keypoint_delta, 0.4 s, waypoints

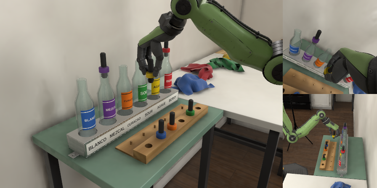R 24 213 693, 0 100 0, -72 0 70, 22, tips 15 27 124, 21 64 126, 4 64 126, -13 59 122. Base. Camera 1237, 0 38 92, 100 1 0

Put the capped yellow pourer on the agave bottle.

R509444603480500505521500497t501513496i500493498m500496499r500501500 B500500500
